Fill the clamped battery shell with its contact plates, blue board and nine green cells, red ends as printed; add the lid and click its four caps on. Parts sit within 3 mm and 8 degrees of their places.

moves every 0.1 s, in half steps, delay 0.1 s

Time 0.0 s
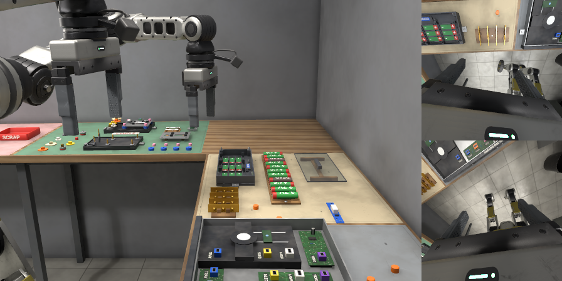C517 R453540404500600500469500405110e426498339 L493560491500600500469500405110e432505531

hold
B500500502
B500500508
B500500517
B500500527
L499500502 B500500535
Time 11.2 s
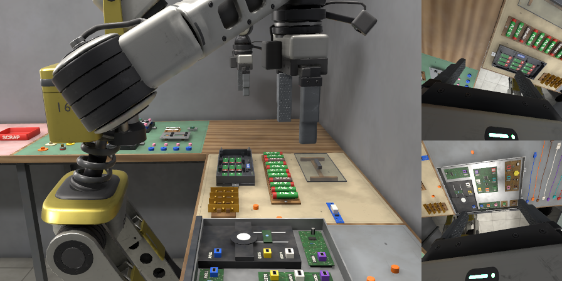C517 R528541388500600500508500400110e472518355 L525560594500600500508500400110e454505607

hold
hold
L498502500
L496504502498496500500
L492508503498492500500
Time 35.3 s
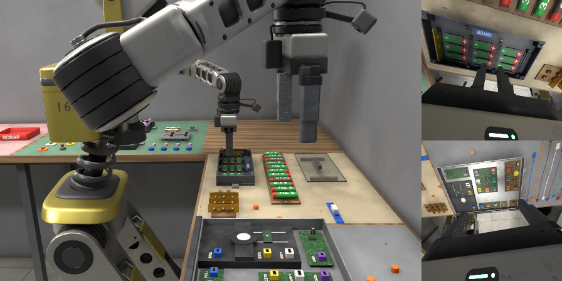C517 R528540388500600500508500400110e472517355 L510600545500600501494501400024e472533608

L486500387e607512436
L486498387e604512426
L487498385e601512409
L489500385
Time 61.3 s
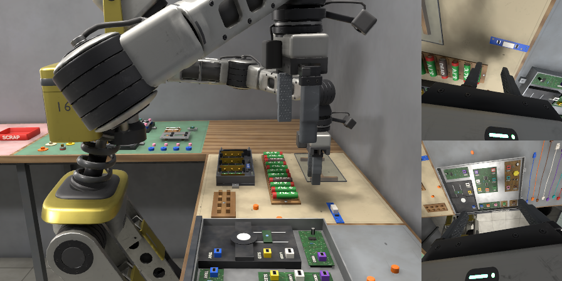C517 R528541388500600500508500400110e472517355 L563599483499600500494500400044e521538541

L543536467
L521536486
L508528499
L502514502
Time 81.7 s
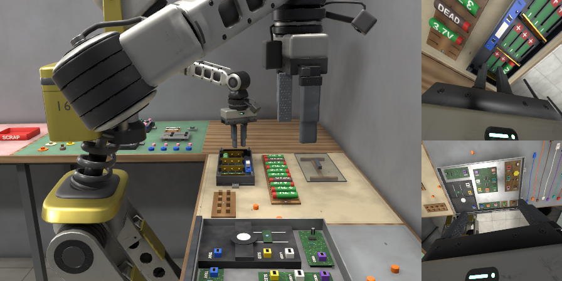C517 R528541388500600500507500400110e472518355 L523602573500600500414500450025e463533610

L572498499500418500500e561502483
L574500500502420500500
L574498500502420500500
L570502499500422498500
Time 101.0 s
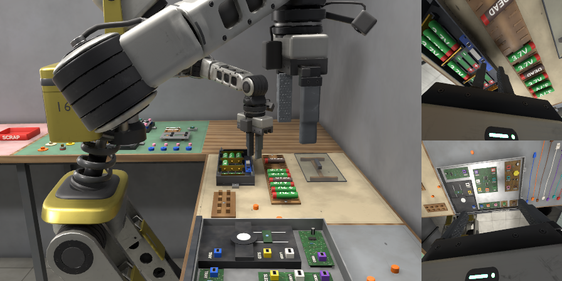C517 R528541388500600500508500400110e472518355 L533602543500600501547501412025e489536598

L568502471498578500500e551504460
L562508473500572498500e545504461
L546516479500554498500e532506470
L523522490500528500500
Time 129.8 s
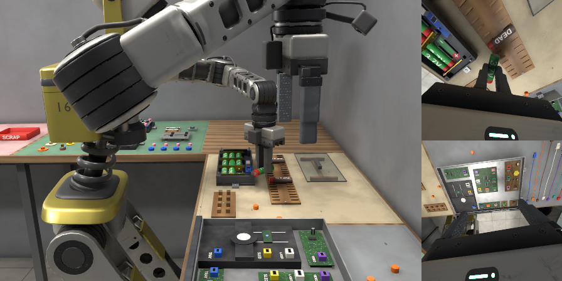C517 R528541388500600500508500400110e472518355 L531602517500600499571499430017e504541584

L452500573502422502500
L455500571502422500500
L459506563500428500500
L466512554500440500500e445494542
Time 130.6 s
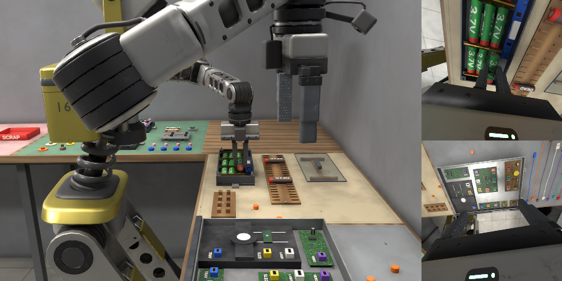C517 R528541388500600500508500400110e472518355 L518606536500600500600500494017e485541600

L502500500500500500500
hold
hold
hold
L498510498
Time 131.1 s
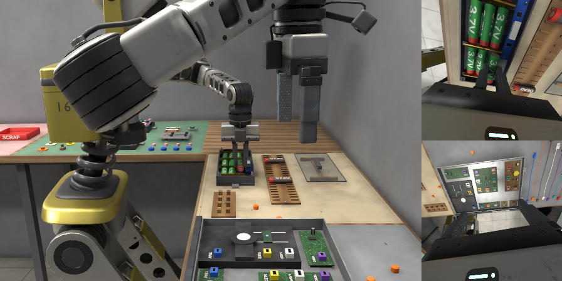C517 R528541388500600500508500400110e472518355 L518606536500600500600500495017e486541600

L498520498502500500500
L498522500
L500518500
L500512500
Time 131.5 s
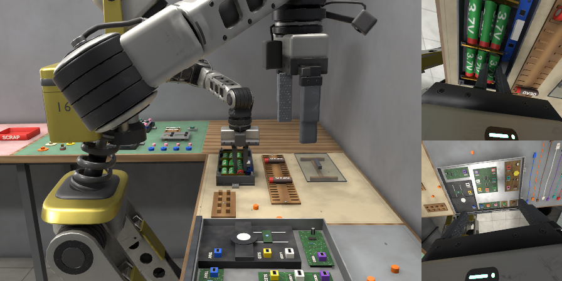C517 R528541388500600500508500400110e472518355 L518610536500600500600500495017e486543599

hold
hold
hold
L498502500500500500510
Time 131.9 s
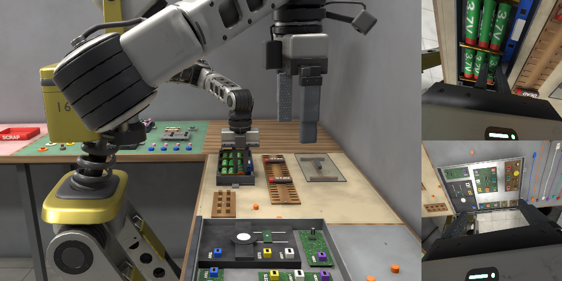C517 R528541388500600500508500400110e472518355 L518611536500600500600500495017e486544599

L498502500500500500503
L492498501
L496486502
L500466500
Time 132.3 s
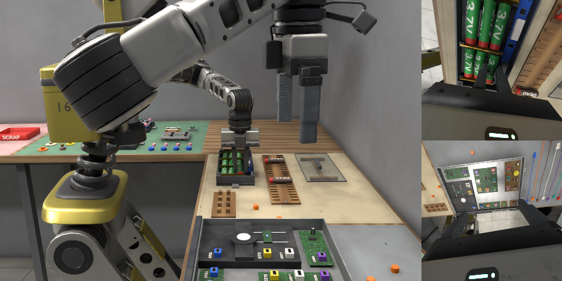C517 R528541388500600500508500400110e472518355 L518610536501600500600500495020e486543599

L506440500
L528438506500500500520
L563458515
L593482519e532486480
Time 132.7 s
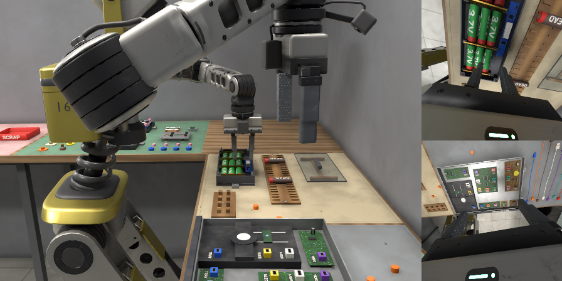C517 R528541388500600500508500400110e472518355 L524599537500600500600500495040e487539599

L603494522
L605498522
L603500524
L605500524
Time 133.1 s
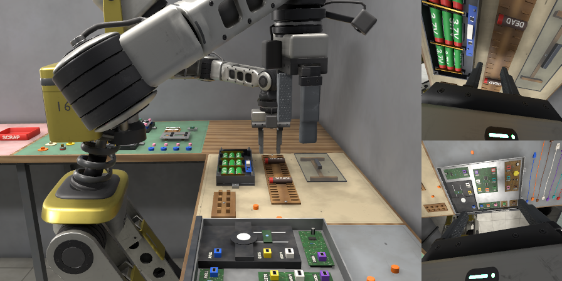C517 R528541388500600500508500400110e472517355 L544598541500600500600500495040e494538595

L605498524
L605498522e548492449
L605500522
L595506521
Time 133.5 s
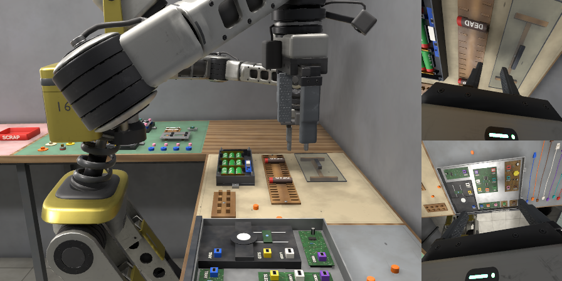C517 R528541388500600500508500400110e472518355 L568598547499600500600501495040e506537582

L579518518
L553528512
L526532506
L506524502
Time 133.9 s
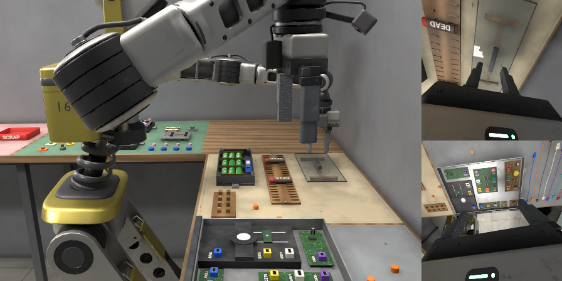C517 R528541388500600500508500400110e472518355 L580602549500600500600500495040e512540572

L500512500
hold
L500500500500500500500
hold
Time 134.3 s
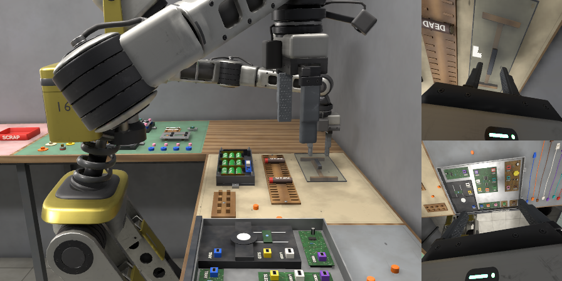C517 R528541388500600500508500400110e472518355 L580604549500600500600500494040e512541572

hold
L500500500
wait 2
L500510502
L500520502
L500532500
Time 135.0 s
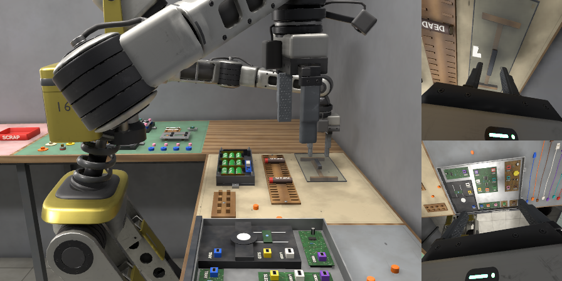C517 R528541388500600500508500400110e472518355 L580605550500600500600500495040e512541571

L500536500
L500530500
L500518500
L500508500
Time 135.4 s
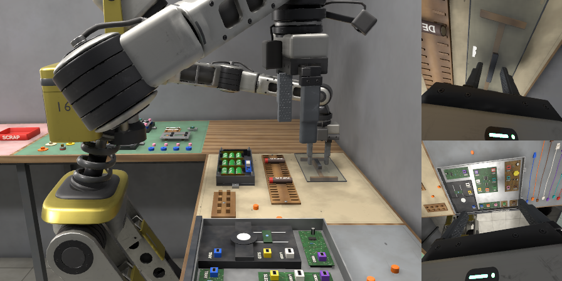C517 R528541388500600500508500400110e472518355 L580611550500600500600500494040e512544570

hold
L500500500
L500500500500500500460
hold
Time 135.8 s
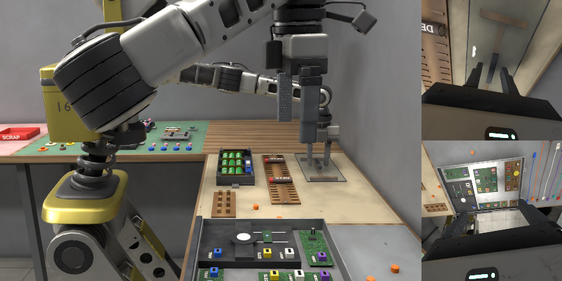C517 R528541388500600500508500400110e472518355 L580612550500600500600500494026e512545570

hold
hold
L500492500
L500476500
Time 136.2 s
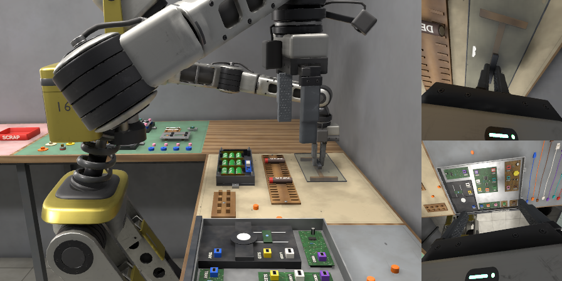C517 R528541388500600500508500400110e472518355 L580612550500600500600500494011e512545570

L496450500
L484428501e490464531
L460432503e472466554
L425462506e456478573
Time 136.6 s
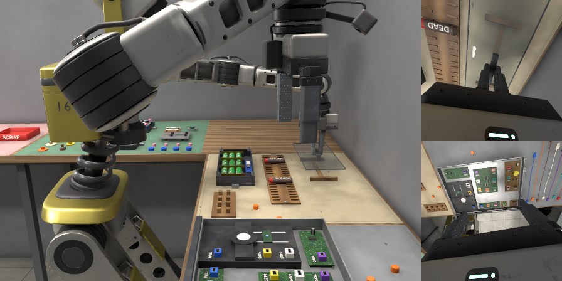C517 R528541388500600500508500400110e472517355 L576599550501600500600499494011e509539577

L401490509
L395500508
L395500506
L395500508
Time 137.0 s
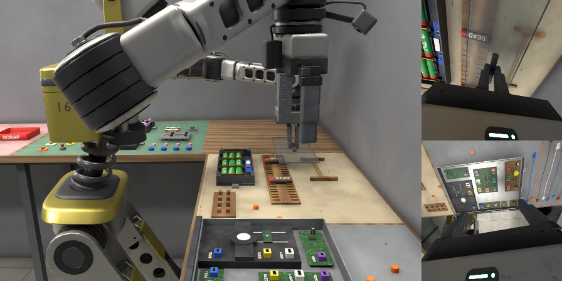C517 R528541388500600500508500400110e472518355 L555598551501600500600499494011e496538593

L395500508
L395500508e432488547
L395500506
L395500506
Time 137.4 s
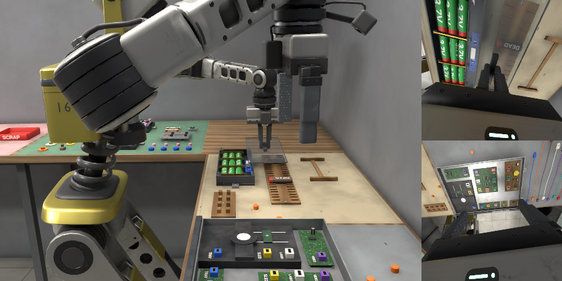C517 R528541388500600500508500400110e472518355 L536598553501600500600499494011e485537601

L403506507
L419516506
L446526504
L476528502
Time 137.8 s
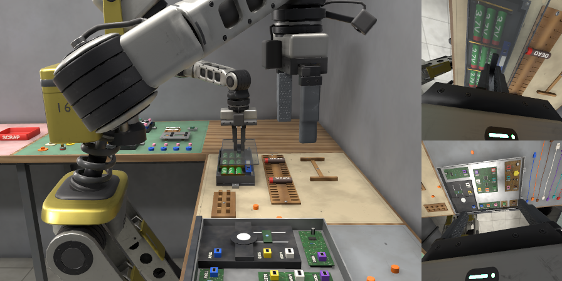C517 R528540388500600500508500400110e472518355 L516600554500600500600500494011e469536608

L494522502
hold
hold
hold
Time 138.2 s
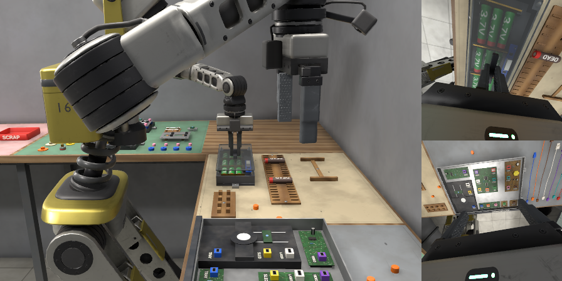C517 R528541388500600500508500400110e472518355 L515603555500600500600500494011e469537608

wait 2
L500502500
L500506498
L498508498
L500508500
L500510502
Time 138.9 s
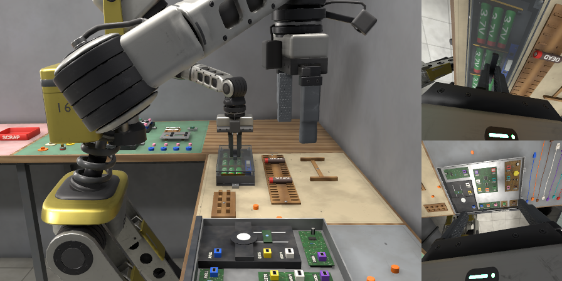C517 R528541388500600500508500400110e472518355 L515604554500600500600500494011e469537608

L500510500
L500510500
L500510500
hold
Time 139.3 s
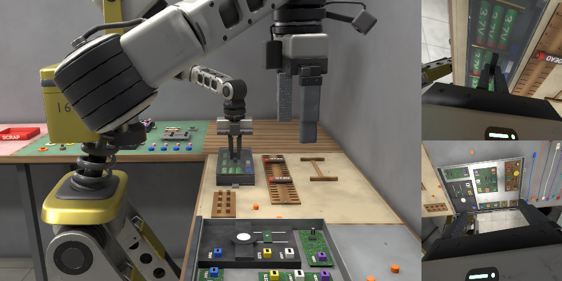C517 R528541388500600500508500400110e472518355 L515607554500600500600500494011e469538608

L500502500
hold
hold
L500502500500500500519
hold
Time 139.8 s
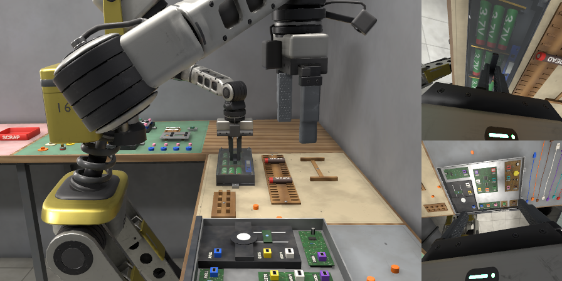C517 R528541388500600500508500400110e472518355 L515607554500600500600500494016e469538608

hold
hold
L500488500
L500470500
L501454484500508500500
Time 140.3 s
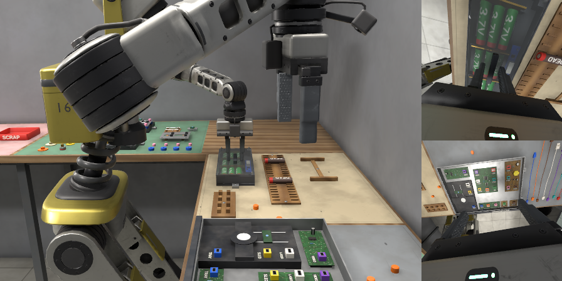C517 R528541388500600500508500400110e472518355 L515606554500600500600500494030e469537608

L505446456500526500500
L510456427500546500500e566494475
L515478403500560500500e593498457
L514496391500568502500e605508442
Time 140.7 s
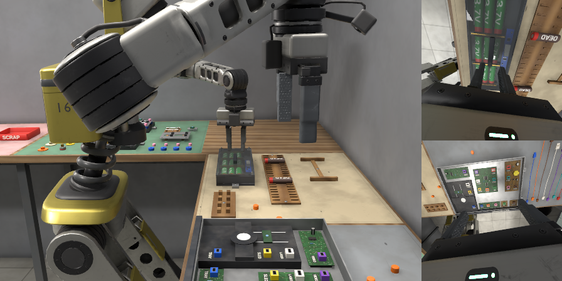C517 R528540388500600500508500400110e472518355 L516597546500600500597500477030e476536606

L515500387500570502500
L514498389500572500500
L514498389498572500500
L514500389498570500500
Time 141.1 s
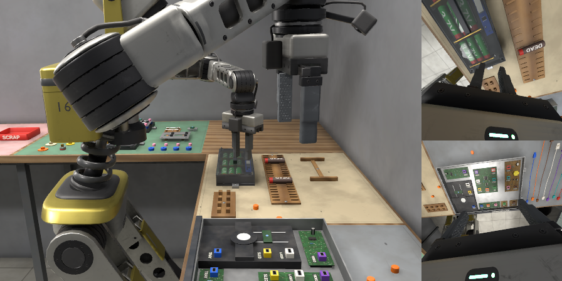C517 R528541388500600500508500400110e472518355 L520596519500600501568501427030e502539586

L515500387498570500500
L515500387500570500500e562496396
L515500387500570500500e552492394
L513512403498560500500
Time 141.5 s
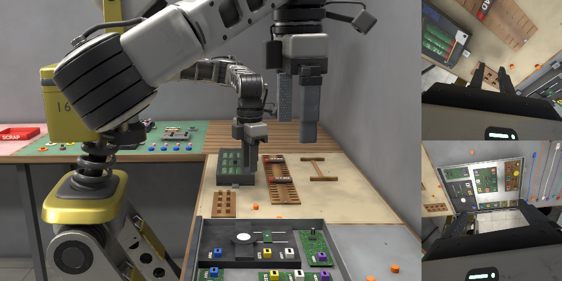C517 R528540388500600500508500400110e472517355 L523596496499600501523501403030e516539564

L509538430498544500500
L505550462498526498500
L501544484
L502528498
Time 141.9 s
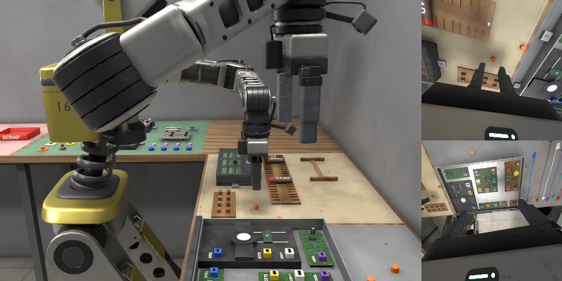C517 R528541388500600500508500400110e472517355 L524602483500600500495500400030e518542554

hold
L500502502
hold
hold
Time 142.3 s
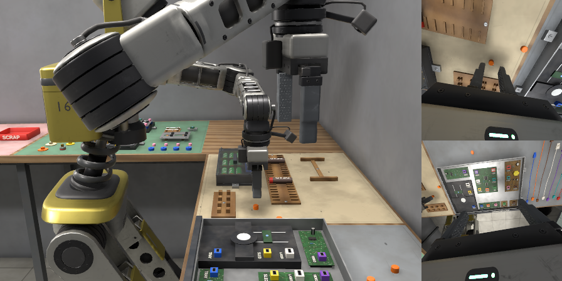C517 R528541388500600500508500400110e472517355 L525606482500600500495500400030e518544554

hold
L500510502
L498524502
L498536502502500502500
L500538500
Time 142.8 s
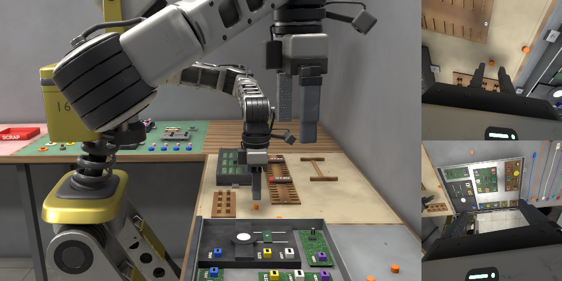C517 R528541388500600500508500400110e472517355 L524608483500600500495500400030e517545554

L500532500500500500500
L500524502
L500512502
hold
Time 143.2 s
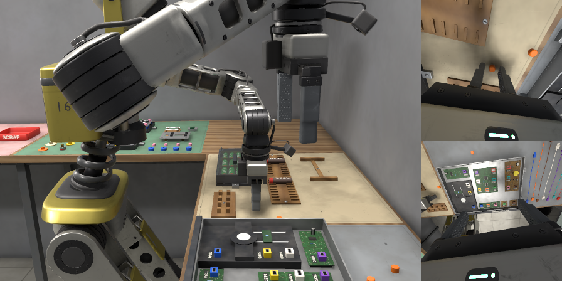C517 R528541388500600500508500400110e472517355 L524615483500600501495501400030e517549554

hold
L500500500500500500470
hold
hold
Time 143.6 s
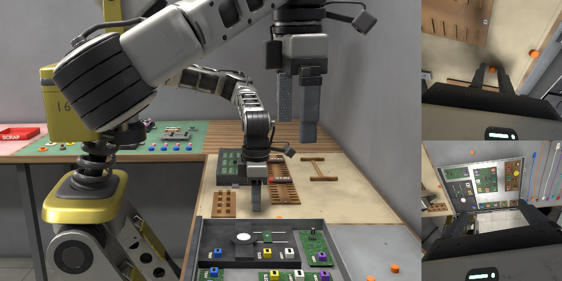C517 R528541388500600500508500400110e472517355 L524616483500600500495500400013e517549554

hold
L500490498
L500472498
L500446500e508466505
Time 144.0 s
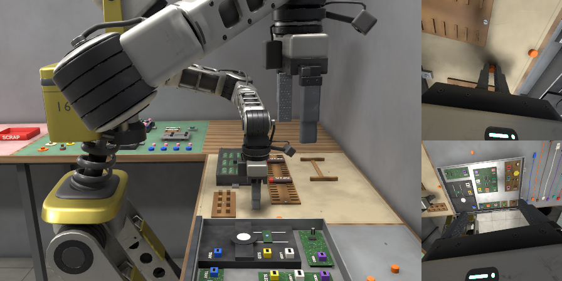C517 R528541388500600500508500400110e472517355 L524614483500600500495500400013e517549554

L500418502
L500416522
L502440558
L505470591
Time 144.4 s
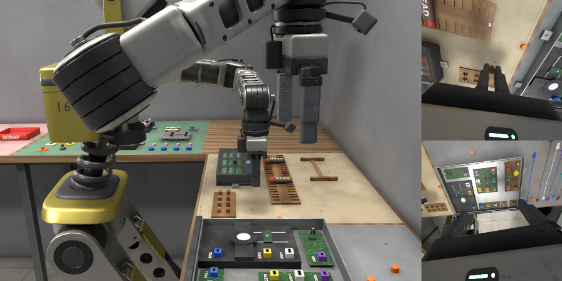C517 R528541388500600500508500400110e472518355 L524599486500600500495500400013e518541556

L504488605
L504498609
L506500609e443488596
L506500609e437482590
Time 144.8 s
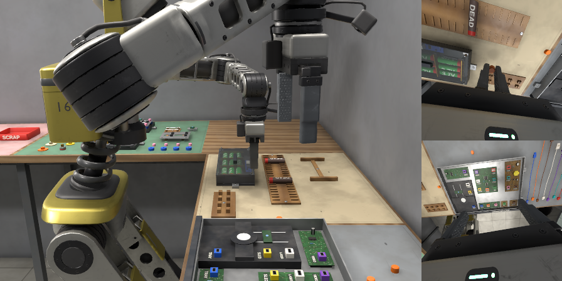C517 R528541388500600500508500400110e472518355 L525596508500600500495500400013e510538576

L504498609
L504500609
L506498607
L504500607
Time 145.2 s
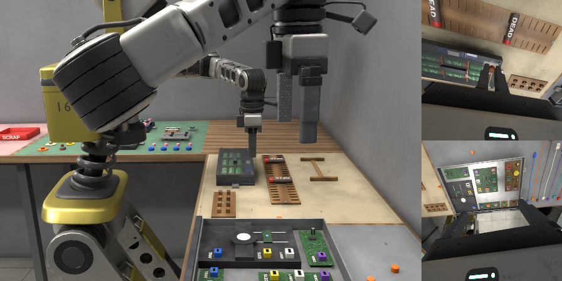C517 R528541388500600500508500400110e472518355 L527596534500600500495500400013e491535597

L504500609
L504500609
L506498609
L506498609500500500500
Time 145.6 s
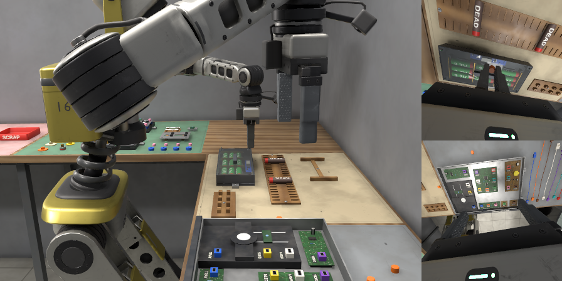C517 R528541388500600500508500400110e472518355 L528596557500600500495500400013e475534606

L506498609
L504500603
L505504593
L503510570
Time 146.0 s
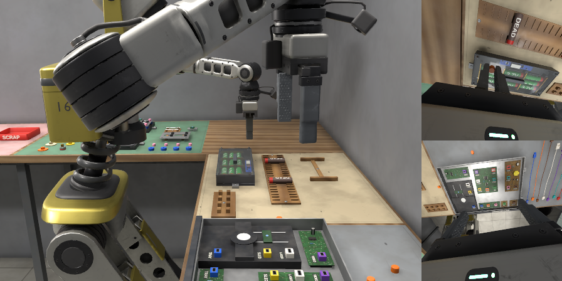C517 R528541388500600500508500400110e472518355 L529595577500600500495500400013e466533609

L501518540
L501518516
L502510502
hold
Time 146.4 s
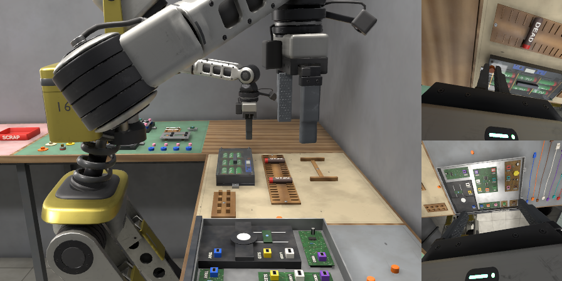C517 R528541388500600500508500400110e472518355 L529599585500600500495500400013e462533610

hold
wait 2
L498512500
L498524500e504496500
L500530500
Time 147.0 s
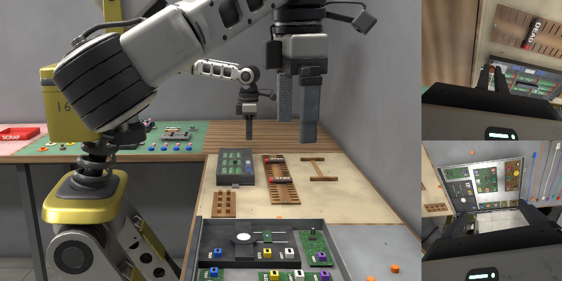C517 R528541388500600500508500400110e472518355 L529600584500600500495500400013e462533610

L500526498
L498522500
L500518500
hold
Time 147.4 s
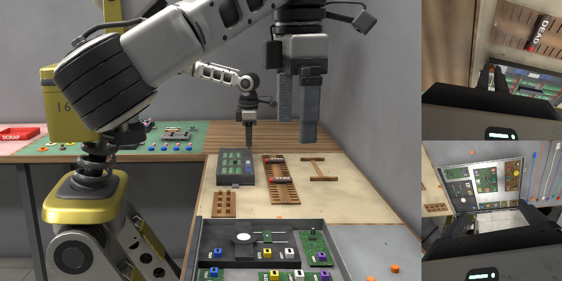C517 R528541388500600500508500400110e472518355 L529606584500600500495500400013e464534610

hold
hold
L500500500500500500510
L500500500500500500506
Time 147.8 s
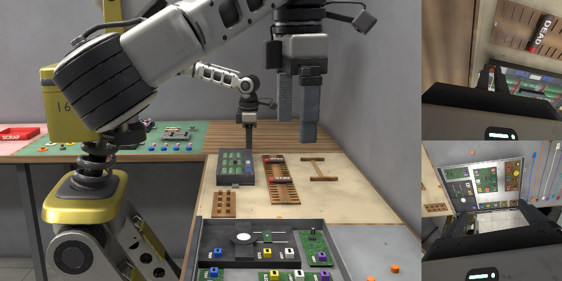C517 R528541388500600500508500400110e472518355 L529606584500600500495500400014e464534610

hold
hold
hold
L500494500
